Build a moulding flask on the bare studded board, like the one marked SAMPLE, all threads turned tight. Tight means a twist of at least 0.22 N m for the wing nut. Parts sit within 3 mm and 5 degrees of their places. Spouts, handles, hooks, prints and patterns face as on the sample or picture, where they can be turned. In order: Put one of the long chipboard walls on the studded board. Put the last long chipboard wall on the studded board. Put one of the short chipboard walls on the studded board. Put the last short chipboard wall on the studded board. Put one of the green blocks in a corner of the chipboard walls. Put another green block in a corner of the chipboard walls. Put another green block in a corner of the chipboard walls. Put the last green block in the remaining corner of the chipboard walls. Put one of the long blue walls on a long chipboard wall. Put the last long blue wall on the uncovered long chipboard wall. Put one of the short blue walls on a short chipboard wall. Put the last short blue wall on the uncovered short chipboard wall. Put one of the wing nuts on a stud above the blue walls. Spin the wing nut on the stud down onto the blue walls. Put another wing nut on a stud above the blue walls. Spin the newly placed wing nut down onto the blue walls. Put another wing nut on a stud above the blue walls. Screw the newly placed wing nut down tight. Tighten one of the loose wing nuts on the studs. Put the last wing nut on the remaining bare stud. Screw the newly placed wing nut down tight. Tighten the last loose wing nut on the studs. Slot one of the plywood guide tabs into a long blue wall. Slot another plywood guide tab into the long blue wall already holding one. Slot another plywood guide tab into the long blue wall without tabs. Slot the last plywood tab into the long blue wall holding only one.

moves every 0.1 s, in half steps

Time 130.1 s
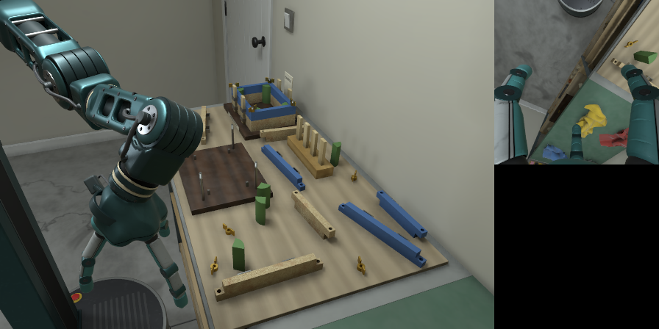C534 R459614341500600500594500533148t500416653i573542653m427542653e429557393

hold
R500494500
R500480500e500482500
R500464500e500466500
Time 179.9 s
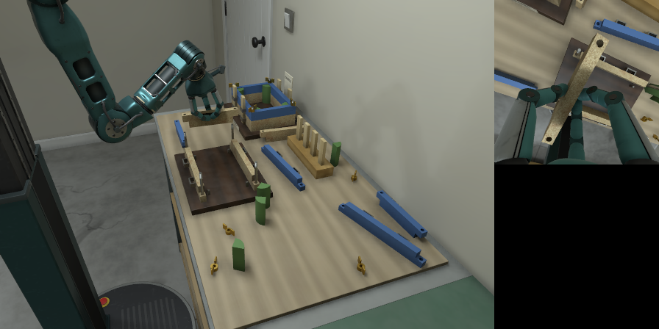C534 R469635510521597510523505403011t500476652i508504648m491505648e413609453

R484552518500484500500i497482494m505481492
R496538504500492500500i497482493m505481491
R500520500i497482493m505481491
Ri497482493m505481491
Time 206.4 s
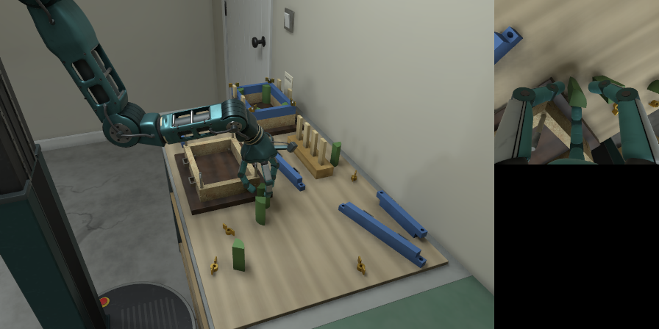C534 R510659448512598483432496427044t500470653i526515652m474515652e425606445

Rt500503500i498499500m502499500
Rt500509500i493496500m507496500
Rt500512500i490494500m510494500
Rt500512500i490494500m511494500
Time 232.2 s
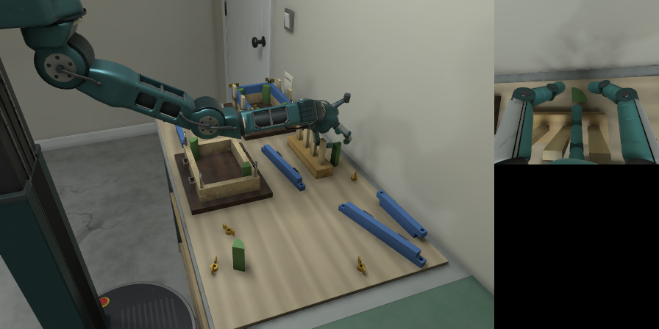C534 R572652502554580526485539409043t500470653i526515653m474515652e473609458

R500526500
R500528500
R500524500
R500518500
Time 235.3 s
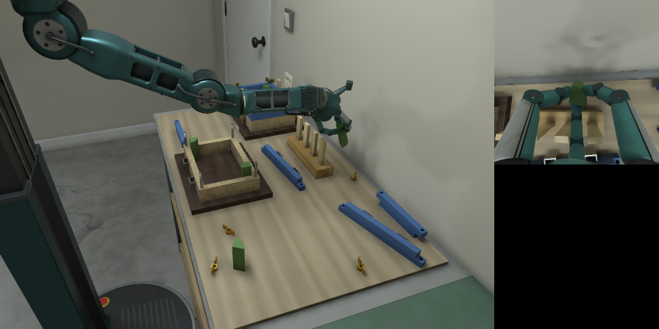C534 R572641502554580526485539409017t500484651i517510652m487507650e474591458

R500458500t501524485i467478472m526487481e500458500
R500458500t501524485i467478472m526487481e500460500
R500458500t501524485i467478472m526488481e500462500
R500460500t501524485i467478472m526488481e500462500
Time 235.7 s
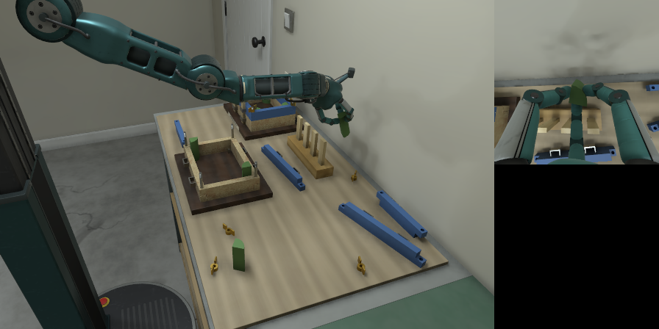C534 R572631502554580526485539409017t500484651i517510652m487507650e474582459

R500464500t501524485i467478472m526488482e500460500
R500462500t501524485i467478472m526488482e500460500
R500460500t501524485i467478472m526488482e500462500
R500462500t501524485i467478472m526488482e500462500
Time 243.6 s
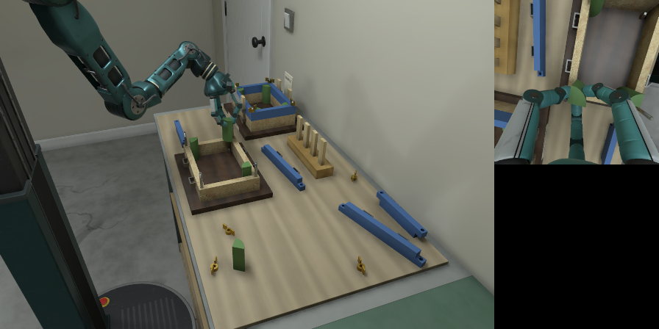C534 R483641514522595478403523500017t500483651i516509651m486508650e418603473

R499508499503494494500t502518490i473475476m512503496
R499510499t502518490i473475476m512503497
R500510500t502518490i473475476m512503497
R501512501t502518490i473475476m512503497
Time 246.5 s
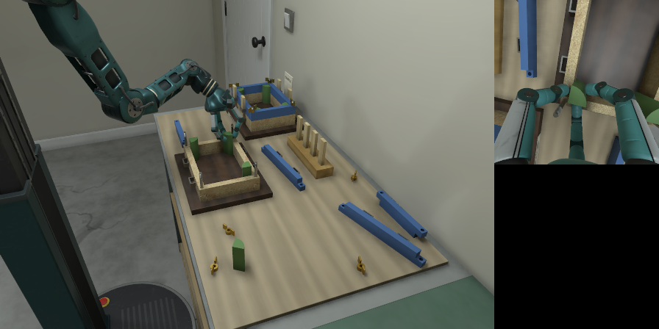C534 R482655514522595480403523500029t500477651i521512651m482511651e417605471

Rt500497501i502501501m496502501
hold
Rt500498501m497502501
Rm498501501
Rt500499501
hold
R500498500
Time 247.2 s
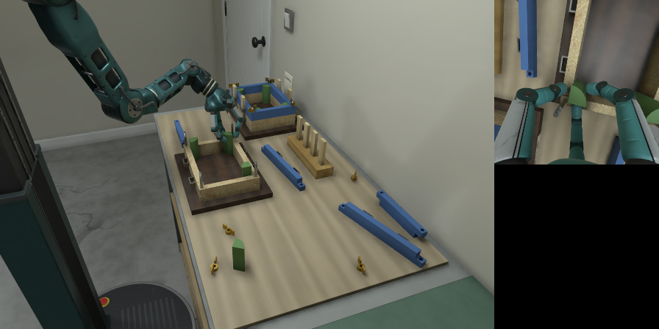C534 R482654514522595480403523500035t500474653i522513652m477513652e417605471

R500482500
R500464500t500498500i502501501m498501501
R500454500503502500500t500496500i504502501m497502501
R503448500506506500500m497502500
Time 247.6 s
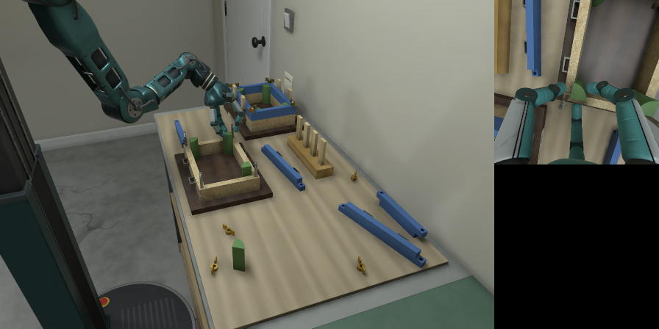C534 R482648515522596481403523501039t500472653i524514653m476514653e417604471

R511446500516516501500i502501500
R518448501528528505500
R524460500536536506500
R528474499538540506500
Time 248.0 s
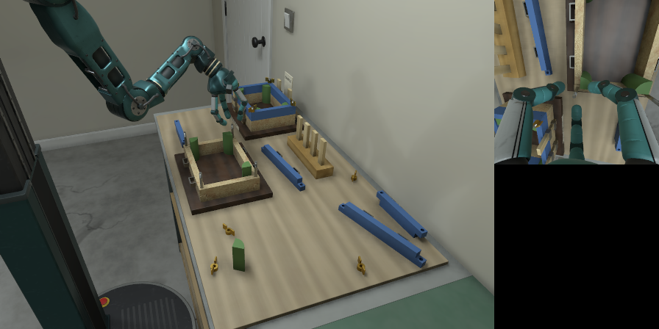C534 R486637515518598495405519523043t500470653i526515653m474515652e421603472

R531480499538540503500
R532484497538542503500
R534486496538542503500
R537486493535542503500
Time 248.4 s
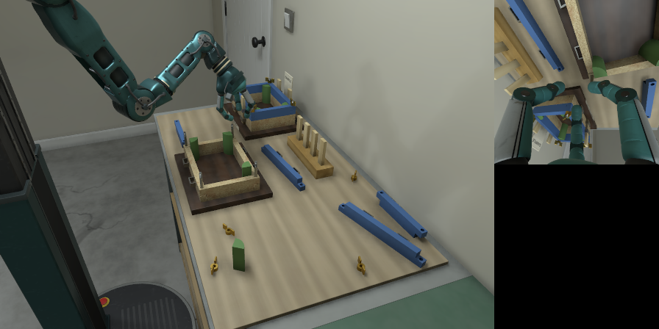C534 R493633515518596519417504556043t500470653i526515653m474515652e425603470

R541486491535542503500
R542486490537544501500
R542486484535544500500
R543486480533544500500
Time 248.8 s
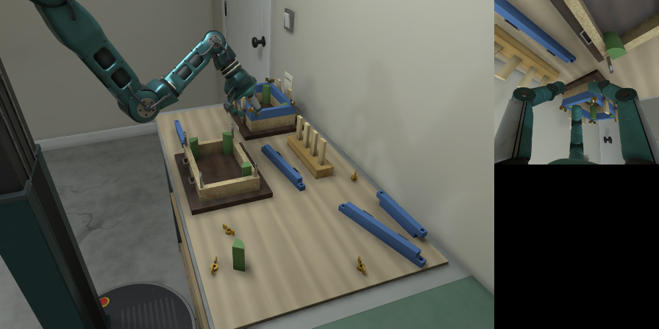C534 R502630513527589538440485578043t500470653i526515653m474515652e429602467

R544488476533546500500
R544488473533546500500
R545486468533546500500
R547486464533546500500
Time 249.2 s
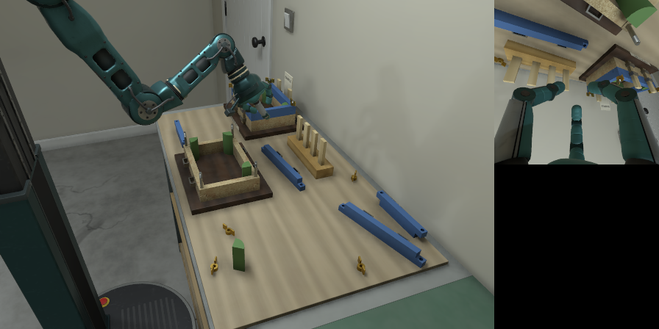C534 R513627507542578547470463588043t500470653i526515653m474515652e432602464

R545488460533546500500
R544488456533548500500
R542488452530548500500
R540490447530548500500
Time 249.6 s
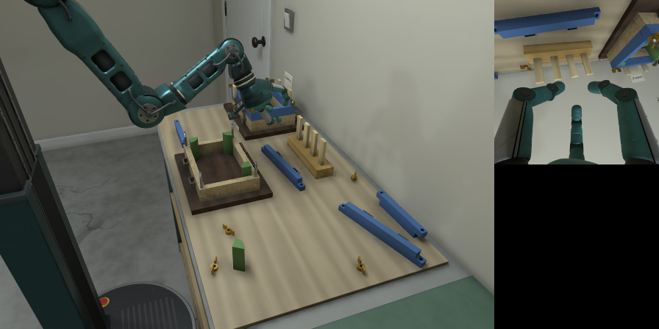C534 R523624497559566546501442582043t500470653i526515653m474515652e434602460

R539490443530548500500
R534492439528548499500
R533494435528548499500
R531496434530550500500
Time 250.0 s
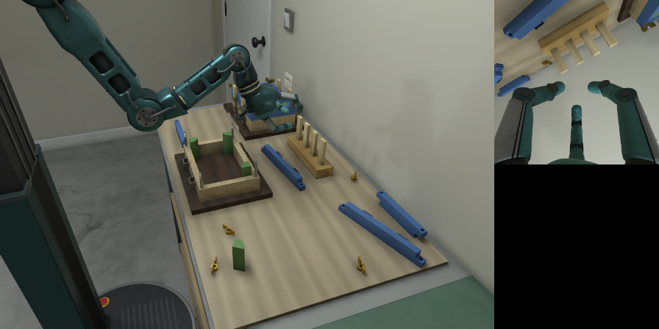C534 R531622484575556535527426561043t500470653i526515653m474515652e435602456

R528498431528550502500
R524498427527548500500
R520500426527548500500
R515502424528550502500
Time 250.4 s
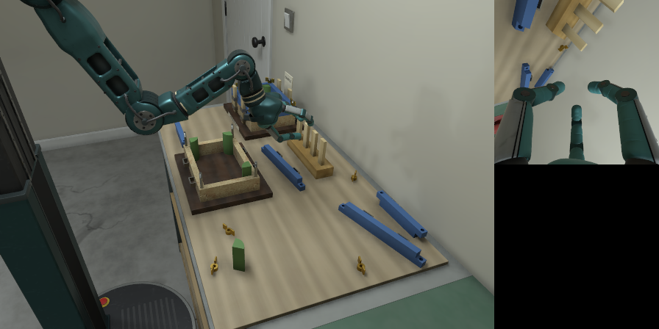C534 R537621467584551517545416530043t500470653i526515653m474515652e436602452

R511504423528550502500
R507506422527550500500
R501510422526550502500
R498512422527550503500
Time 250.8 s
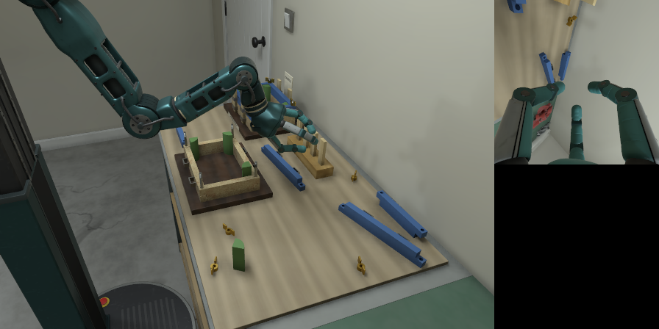C534 R538623449586551494550414493043t500470653i526515653m474515652e436602447

R494514424527550503500
R490514423526550502500
R484516426526550502500
R482518429527550503500
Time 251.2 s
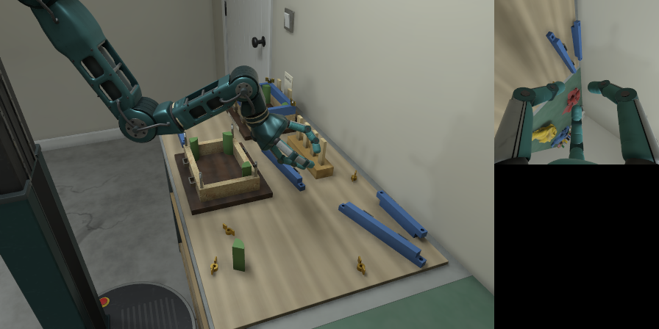C534 R536626432579556473542420457043t500470653i526515653m474515652e436603443

R477520430527550503500
R475520433527550503500
R471522437528548505500
R467522442528548505500
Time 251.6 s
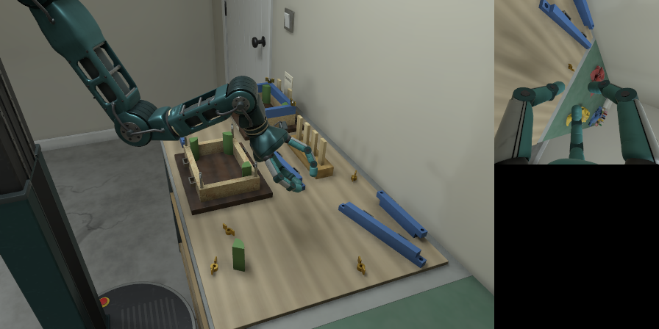C534 R530630418566564460525431432043t500470653i526515653m474515652e435603439

R464524445527550506500
R463524449527550506500
R461524453528548505500
R459526456528548505500
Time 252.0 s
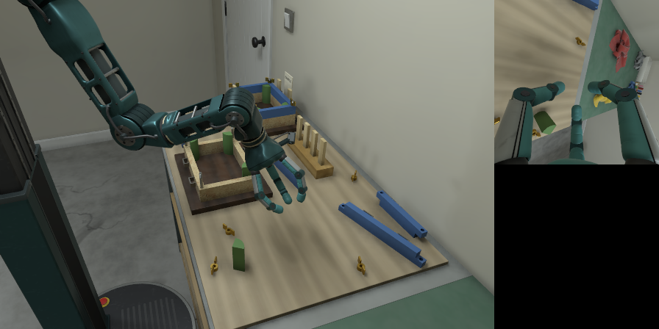C534 R521637405544577454494451413043t500470653i526515653m474515652e433603435

R457524461528548505500
R459524465530548506500
R458522469530548506500
R458520475530548506500
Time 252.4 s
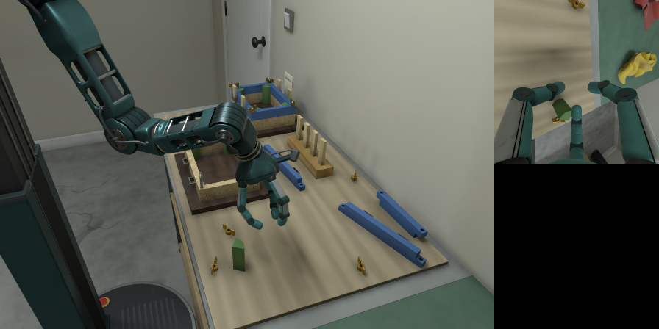C534 R511642397525588460463471412043t500470653i526515653m474515652e431603431

R457522479530546506500
R460520482531546507500
R461518486531546507500
R464516489531546507500
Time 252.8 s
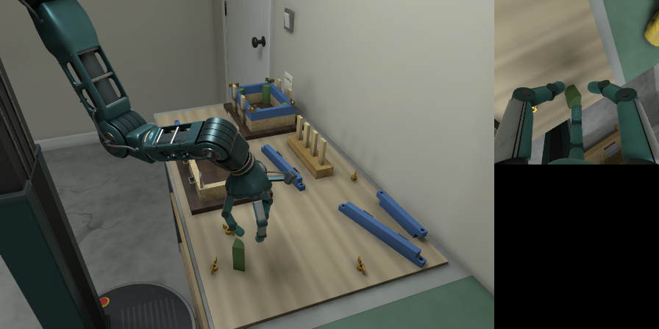C534 R501647394509597477434488426043t500470653i526515653m474515652e429603427

R466514493530542506500
R470510494528538505500
R476510497521528503500
R486508498514520502500
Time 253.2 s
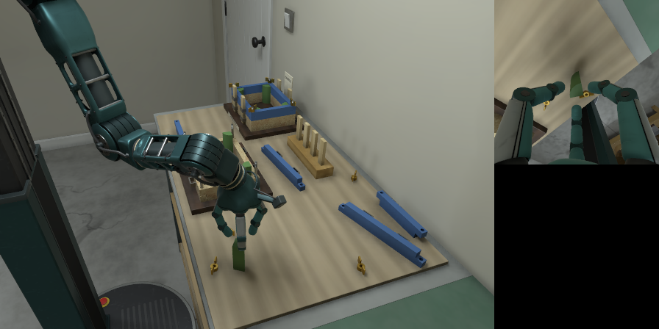C534 R494650393501600496416499446043t500470653i526515653m474515652e427604425

R493504499509510502500
hold
R500500500500500500500
hold
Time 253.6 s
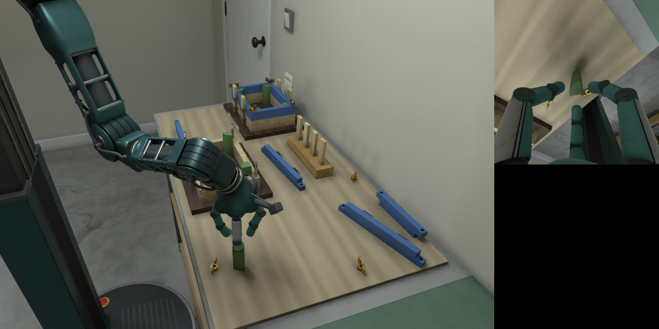C534 R493651393500600500413500450043t500470653i526515653m474515652e426603424

hold
R500504503
R500512503
R499520501
R499524501
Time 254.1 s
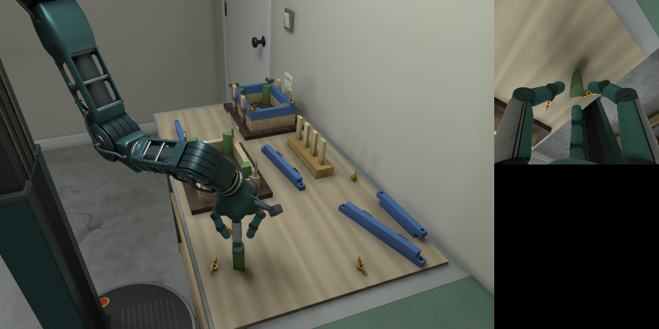C534 R493653393500600500414500450043t500470653i526515653m474515652e426604425

R500526500
R500526500
R500520500
R500514500
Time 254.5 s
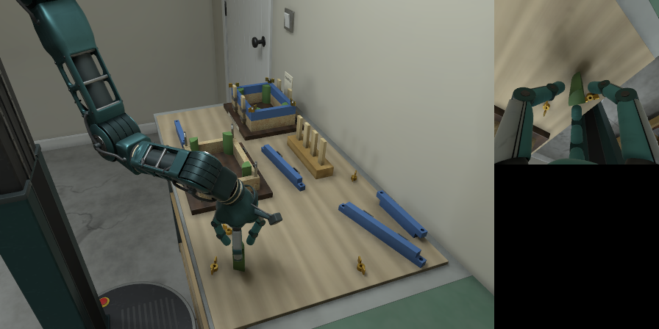C534 R493658393500600500414500450043t500470653i526515653m474515652e426604425

R500506500
hold
Rt500503500i498499500m502499500
Rt500509500i493496500m507496500
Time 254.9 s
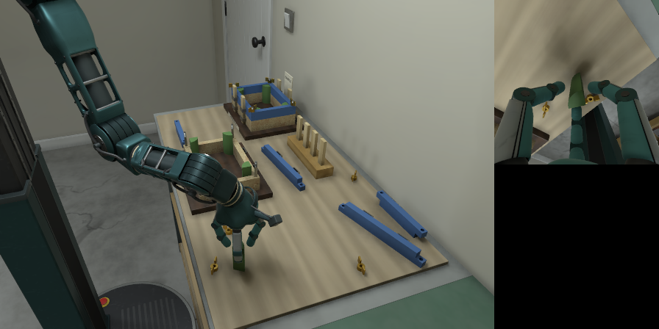C534 R493659393500600500414500450042t500470653i525515653m474515652e426604425

Rt500513500i489494500m510494500
Rt500513500i489494500m511494500
Rt500503499i496498499m503498499
Rt500511494i485491491m514492492
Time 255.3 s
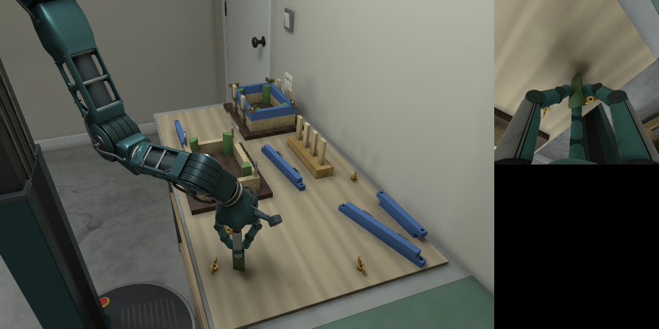C534 R493659393500600500414500450021t500482653i517510654m483510653e426604425

Rt500522487i473484481m526485482
Rt500528482i466481473m533481474
Ri468481474
R500494500
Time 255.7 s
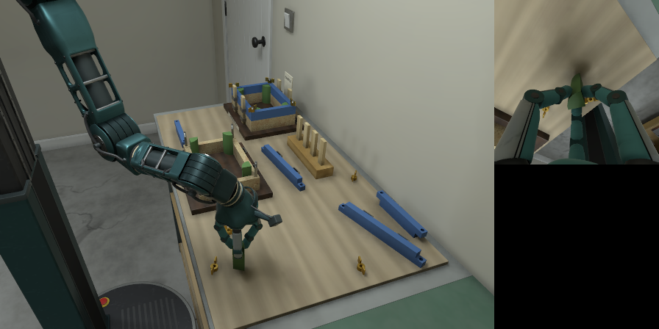C534 R493659393500600500414500450017t500483651i514508651m485509651e426604425

R500488500t500527483m532481476
R500478500i469482475
R500470500
R500466500
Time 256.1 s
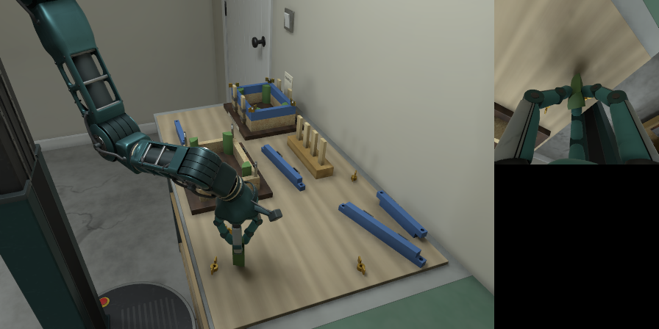C534 R493655393500600500414500450017t500483651i514508651m485509651e426604425

R500466500
R500470500
R500476500
R500486500
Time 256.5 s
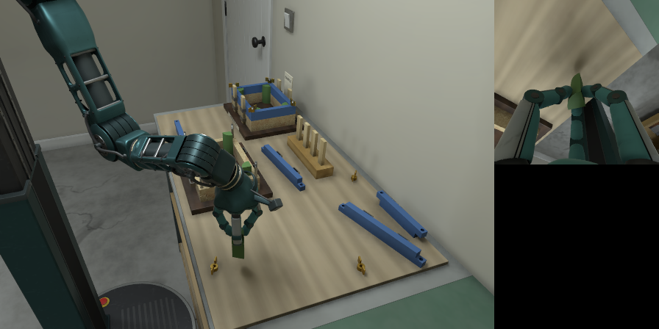C534 R493648393501600500414500450017t500483651i514508651m485509651e426604424

R500494500
hold
hold
R500476503497498497500
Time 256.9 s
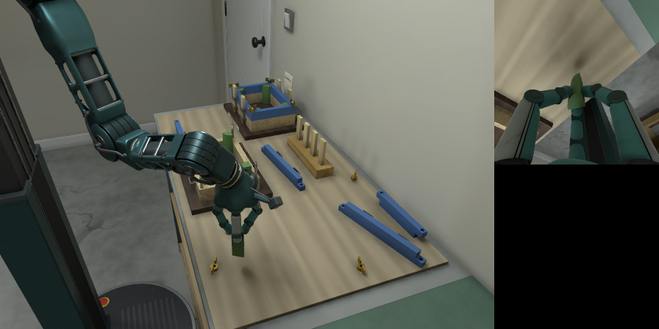C534 R493647393500600500414500450017t500483651i514508651m485509651e427603424

R498450509494494492500
R494430524492490485500i469481475m531481475
R490420540491486481500i469481475m531481475
R485420557489484479500i469481475m531481475
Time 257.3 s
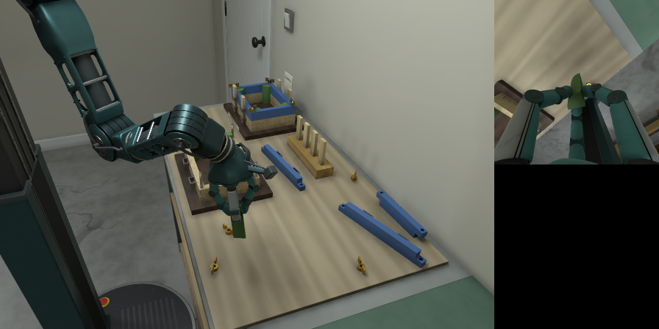C534 R492633398511599494418506443017t500483651i514508651m485509651e423605427

R483426571492482479500i469481475m531480475
R481436583494480480500i469481475m531480475
R478450589495480485500i469481475m531480475
R476462594500480492500i469481475m531480475
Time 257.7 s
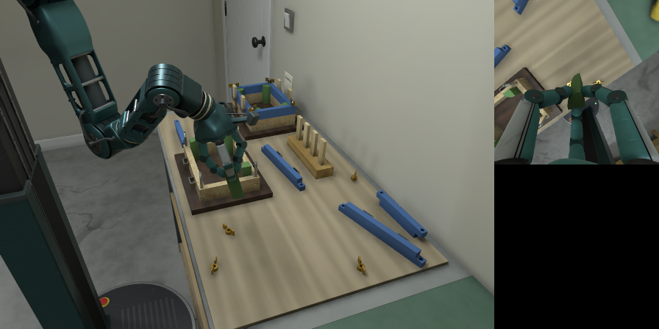C534 R489619416527596491428514432017t500483651i514508651m485509651e417608435

R470472597503480497500i469481475m531480475
R467486598506480503500i469481475m531480475
R463500596507480510500i469481475m531480475
R460516594506480517500i469481475m531480475
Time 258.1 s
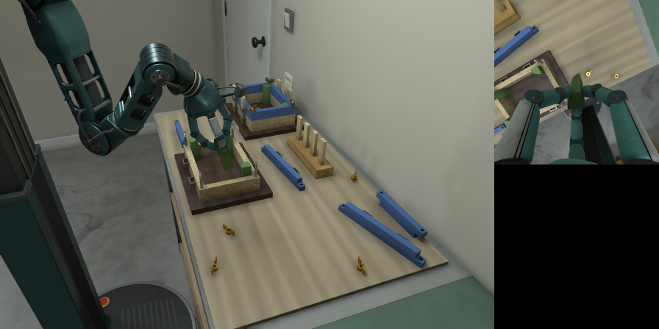C534 R481615437526596497439515422017t500483651i514508651m485509651e412609441

R458532587505480521500i469480475m531480475
R459554574502482524500i469480475m531480475
R463570561500484524500i469480475m531480475
R475578542499488521500i469480475m531480475
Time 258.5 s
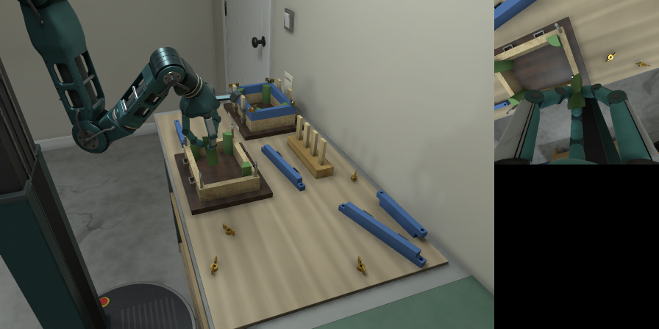C534 R472626454510600501449506414017t500483651i514508651m485509651e405610444

R485578522499490516500i469480475m531480475
R495566509500494508500i470480475m531480475
R499546501500498503500i470480475m530480475
R500522500i470480475m530480475
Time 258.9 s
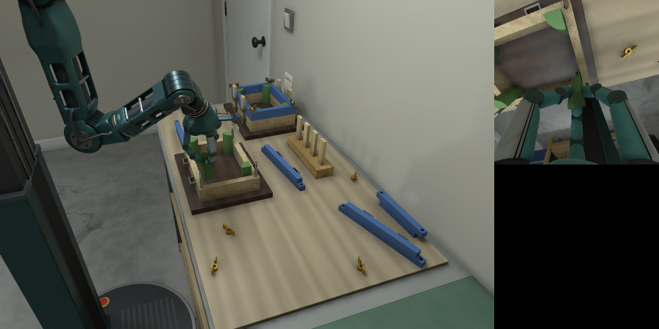C534 R470641457501600501453501412017t500483651i514508651m485509651e401610445

Ri470480475m530479475
R500500500i470480475m530479475
Ri470480475m530479475
Ri470480475m530479475
R500502500501500501500i470480475m530479475
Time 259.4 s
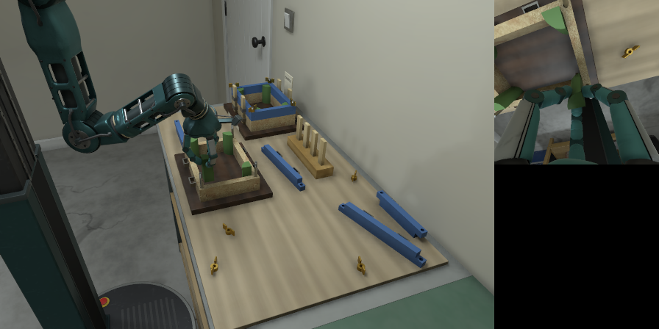C534 R470642458502600501452501412017t500483651i514508651m485509651e400610445

R499506499i470480475m530479475
R500508497i470480475m530479475
R500508500i470480476m530479476
R500510500i470480476m530479476
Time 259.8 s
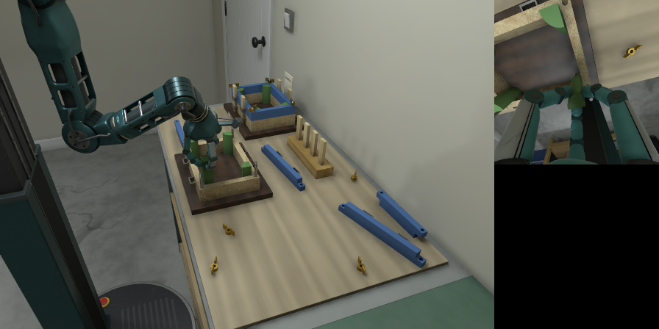C534 R470643457501600501452502412017t500483651i514508651m485509651e400610445

R500512500i470480475m530479475
R500512500i470480475m530479475
R500512500i470480476m530479476
R500508500i470480476m530479476
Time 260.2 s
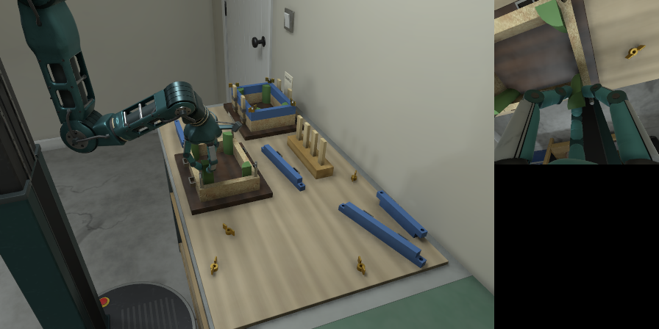C534 R470646457501600501453502412017t500483651i514508651m485509651e399610445

Ri470479476m530479476
Ri470479475m530479475
Ri470479475m530479475
R500502500i470479476m530479476
R500508500i470479476m530478476
R499514501i470479476m530478476
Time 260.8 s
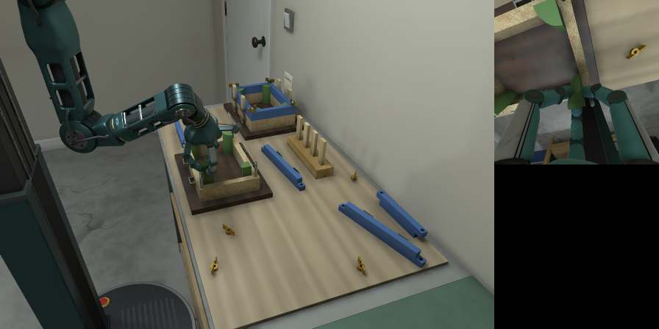C534 R470648457501600501452502412017t500483651i514508651m485509651e398610445

R499518501t500528483i470479476m530478476
R500520500i470479476m530478476
R500520500i470479476m530478476
R500518500t500527483i470479476m530478476
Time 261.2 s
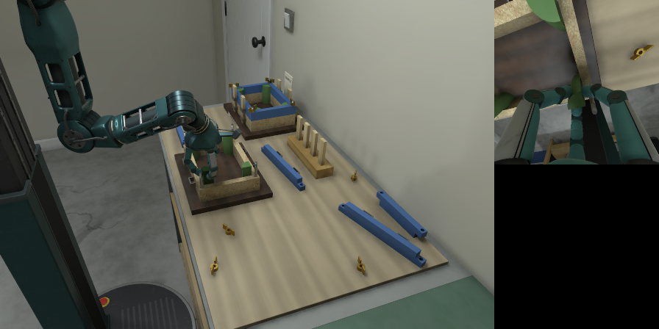C534 R470652457501600501452502412017t500483651i514508651m485509651e397610445

R500514500i470479476m530478476
R500512500t500528483i470479476m530478476
R500510500i471479476m530478476
R500508500t500522488i477483483m524483483
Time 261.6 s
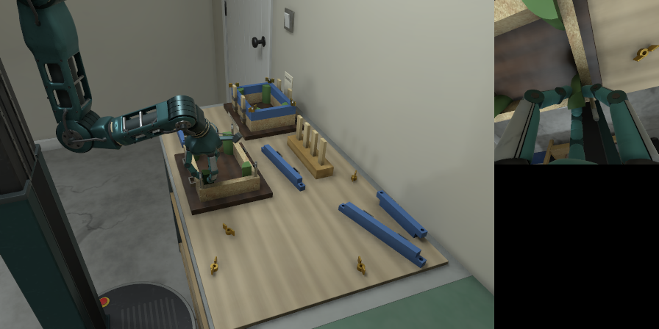C534 R470655457501600501452502412017t500483651i514508651m485509651e396610445

Rt500508497i491494496m509494496
Rt500499500i500500501m500500501
Rt500499500i501500500m499500500
Rt500499499i501501499m499501499
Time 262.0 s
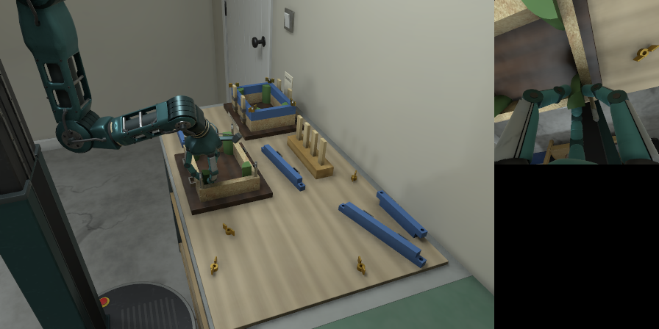C534 R470655457501600501452502412021t500481652i516509652m483510652e396610445

Rt500499499i502501499m498501499
Rt500496500i505503500m496502500
Rt500494500m495503500
Rt500496501i504502501m497502501
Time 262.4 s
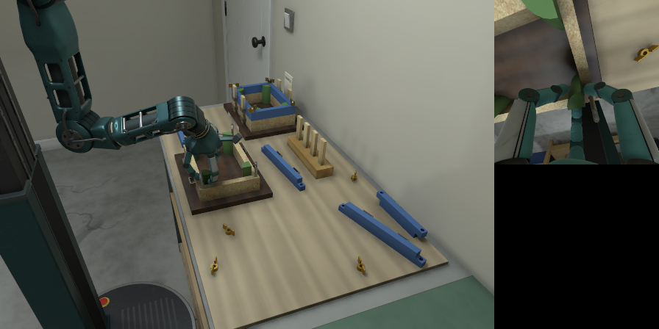C534 R470655457501600501452502412029t500477652i520511652m480512651e396610445

hold
hold
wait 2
R500482500
R500466500t500497500i503502500m498501500
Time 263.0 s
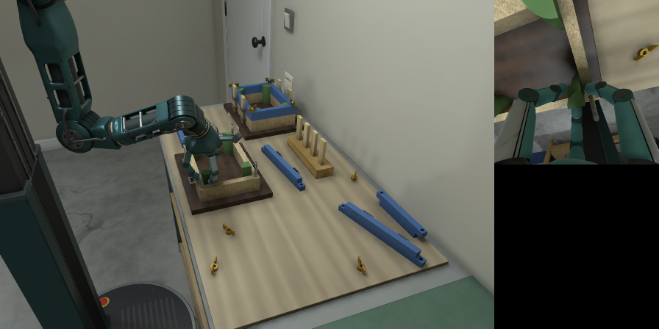C534 R470653457501600501452502412033t500475652i521512652m478513652e396610445

R501458501500498500500t500493500i506503500m495503500
R509456505501496499500t500494500
R529458519503492494500
R550464535502488491500
